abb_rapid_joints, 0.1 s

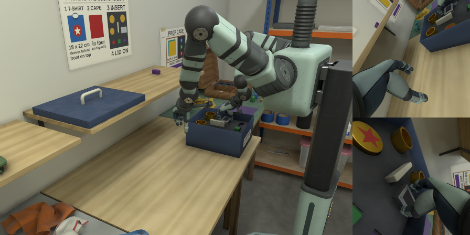R joints 104 12 34 125 58 51 5, 418 -177 108, 6 -29 -95, 98 18 1, 39, tips 13 13 104, 20 65 105, 5 65 105, -9 36 47. L joints 150 43 -6 136 -1 13 -68, 399 242 221, 0 0 -100, -84 54 0, 66, tips 13 1 105, 20 -78 105, 5 -79 105, -8 -34 55. Torso joints 841. Base. Camera -215 1062 693, 57 -72 -39, -79 -62 0
T_ROB_R: MoveAbsJ [104.5,12.0,34.3,125.2,58.4,51.3,5.0], vmax, fine, tool0;
T_ROB_R: g_MoveTo 39.3;
T_ROB_R: Set_thumb [12.6,13.1,104.2];
T_ROB_R: Set_index [20.1,64.9,105.3];
T_ROB_R: Set_middle [4.7,65.1,105.5];
T_ROB_R: Set_ring [-8.6,36.4,47.2];
T_ROB_L: MoveAbsJ [150.1,43.3,-6.0,135.6,-1.4,13.0,-68.0], vmax, fine, tool0;
T_ROB_L: g_MoveTo 66.5;
T_ROB_L: Set_thumb [12.7,0.5,104.5];
T_ROB_L: Set_index [20.1,-78.3,105.2];
T_ROB_L: Set_middle [5.3,-78.8,105.4];
T_ROB_L: Set_ring [-8.2,-33.8,55.4];
Set_torso [840.7];
Set_base [0.0,0.0,0.0];

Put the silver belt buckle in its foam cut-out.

T_ROB_R: MoveAbsJ [104.1,12.0,34.1,125.0,58.2,51.6,4.9], vmax, fine, tool0;
T_ROB_R: g_MoveTo 24.5;
T_ROB_R: Set_thumb [13.6,27.4,102.0];
T_ROB_R: Set_index [18.9,57.6,104.4];
T_ROB_R: Set_middle [5.3,58.2,103.4];
T_ROB_R: Set_ring [-8.6,36.5,47.2];
T_ROB_L: g_MoveTo 66.7;
T_ROB_L: Set_thumb [12.7,0.3,104.6];
T_ROB_L: Set_index [20.0,-78.4,105.1];
T_ROB_L: Set_middle [5.2,-79.0,105.4];
T_ROB_L: Set_ring [-8.2,-33.6,55.5];
